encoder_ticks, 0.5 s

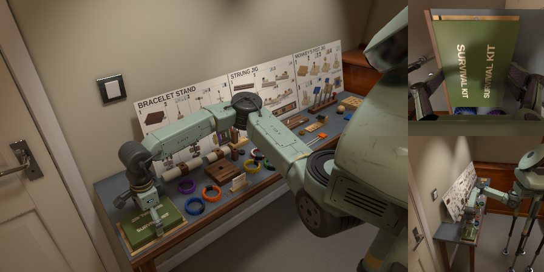R joints 30 101 -91 109 -80 86 2, 654 198 842, 0 0 -100, 97 -23 0, 114. Torso joints 618. Base. Camera 162 450 1474, 58 -61 -54, -74 -66 -5
2392,3201,1018,3292,1142,3024,2068,114,618,0,0,2048

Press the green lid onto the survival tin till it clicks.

2390,3193,1006,3293,1132,3016,2070,105,617,0,0,2048
